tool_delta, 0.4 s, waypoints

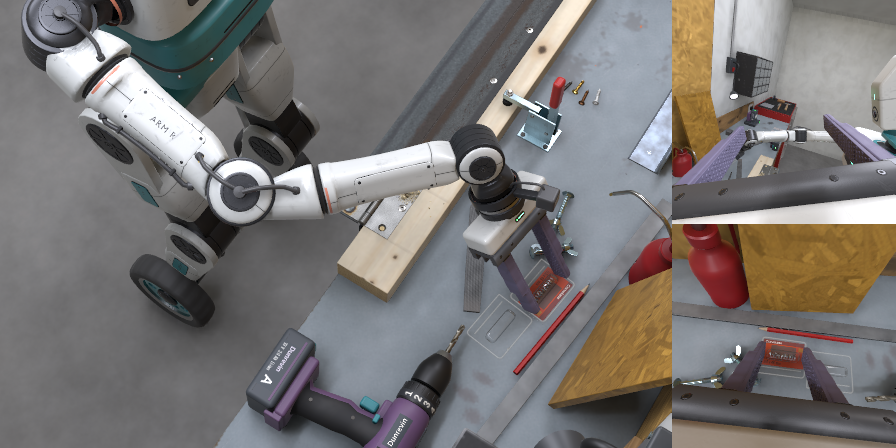R 262 1428 564, 43 82 -38, -66 0 -75, 60. L 184 978 1008, -40 7 -91, -86 -37 35, 128. Camera 1450, -2 91 42, 100 2 0

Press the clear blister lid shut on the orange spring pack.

R502500498500500500498 L500500500
